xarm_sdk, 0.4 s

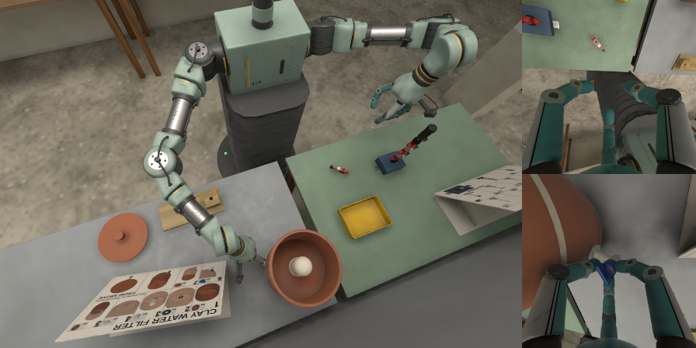R 658 -219 97, 21 31 -93, -68 -63 -37, 22, tips 0 -23 146, 15 9 145, -14 8 147. L 385 292 374, -4 -25 -97, 66 -74 16, 52, tips 0 34 147, 29 -17 147, -29 -17 146. Base. Camera 721 -236 1008, -36 14 -92, 30 95 3
right.set_servo_cartesian([658.2, -218.8, 96.5, -158.5, 4.5, -45.2])
right.set_gripper_position(129)
right.move_thumb(0.0, -22.8, 145.7)
right.move_index(15.0, 9.4, 145.4)
right.move_middle(-13.7, 7.8, 146.8)
left.set_servo_cartesian([384.7, 292.1, 374.4, 170.3, 11.1, 39.8])
left.set_gripper_position(310)
left.move_thumb(0.0, 33.7, 146.5)
left.move_index(29.4, -17.0, 146.9)
left.move_middle(-29.5, -17.1, 146.5)
base.move(0.0, 0.0, 0.0)

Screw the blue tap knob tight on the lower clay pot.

right.set_servo_cartesian([659.1, -219.1, 96.6, -173.4, 21.0, -106.6])
right.set_gripper_position(36)
right.move_thumb(0.0, -17.4, 143.6)
right.move_index(5.9, 4.0, 140.9)
right.move_middle(-1.7, 0.9, 140.5)
left.set_servo_cartesian([385.0, 292.4, 374.2, 170.4, 11.1, 39.8])
left.move_thumb(0.0, 33.8, 146.5)
left.move_index(29.6, -17.0, 146.9)
left.move_middle(-29.0, -16.6, 146.4)
